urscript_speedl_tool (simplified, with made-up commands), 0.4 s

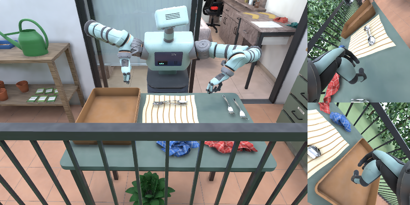R -139 496 862, 0 99 13, -3 13 -99, 7, tips 15 25 91, 15 54 92, 6 36 62. L 296 567 846, 0 100 0, 90 1 44, 9, tips 14 -24 90, 15 -55 92, 5 -37 62. Base. Camera 1468, -1 59 81, 100 2 0

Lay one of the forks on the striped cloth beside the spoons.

right: speedl(in_tool([0.000, 0.000, 0.000, 0.00, 0.00, 0.00]), a=5)
right: rq_move(230)
right: set_thumb([0.000, 0.000, 0.000])
right: set_index([0.000, 0.000, 0.000])
right: set_middle([0.000, 0.000, 0.000])
left: speedl(in_tool([-0.050, 0.092, 0.015, -0.01, 0.01, 0.56]), a=5)
left: rq_move(226)
left: set_thumb([0.000, 0.000, 0.000])
left: set_index([0.000, 0.000, 0.000])
left: set_middle([0.000, 0.000, 0.000])
set_base([0.000, 0.000, 0.000])
